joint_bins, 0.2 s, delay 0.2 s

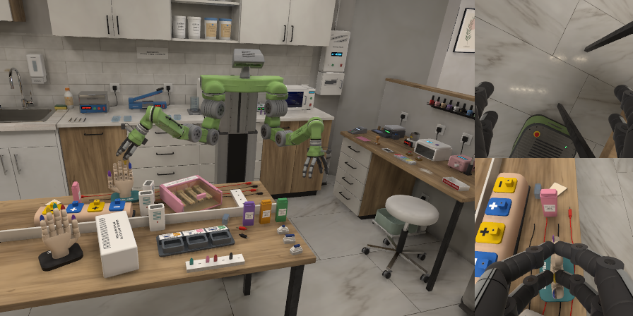R joints 46 15 83 28 15 -116 160, 424 -695 241, 5 -63 -78, -100 -7 -1, 0, tips 19 -5 146, 18 8 146, -18 7 146, -18 -8 146. L joints 12 -12 93 47 124 146 -131, 542 282 141, 27 2 -96, 45 -89 10, 126, tips 18 74 147, 18 -74 147, -18 -74 147, -18 74 147. Torso joints 619. Base. Camera 1934 -504 836, -90 23 -38, 23 97 5

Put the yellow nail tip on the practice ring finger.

128 127 128 129 128 128 128 0 128 128 128 128 128 128 128 128 128 128 128 128 128 128 128 128 128 128 128 255 128 128 128 128 128 128 128 128 128 128 128 128 128 128 128 128
